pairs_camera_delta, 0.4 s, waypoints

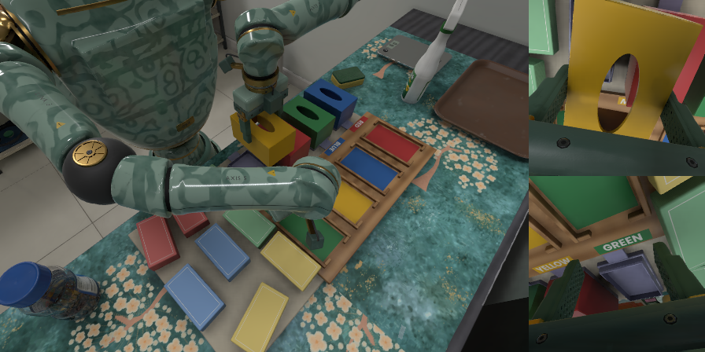R 47 56 585, -10 18 98, -85 50 -18, 70. L -4 -115 610, 2 56 83, 75 -56 36, 82. Base. Camera 609, -2 -55 -83

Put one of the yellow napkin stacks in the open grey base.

R: position x=+7 y=+81 z=-47 rotation rx=-14.6 ry=+3.1 rz=-14.5 | L: position x=+64 y=-62 z=+39 rotation rx=+0.9 ry=+5.1 rz=+7.9 grip=-10 | base forward=+0 left=+0 turn_left=+0.1
